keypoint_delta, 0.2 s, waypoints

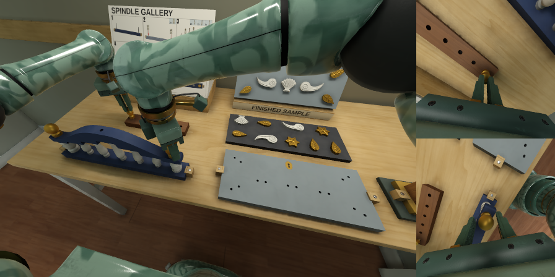R -96 324 237, 1 100 1, 46 0 -89, 46. L -313 369 468, 0 100 0, -97 0 -25, 8. Base. Head 13 50. Camera 452, 0 76 64, 100 0 0

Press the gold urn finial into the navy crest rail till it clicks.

R508477498499500499501499500 L503469485507500501491500498 B500500500
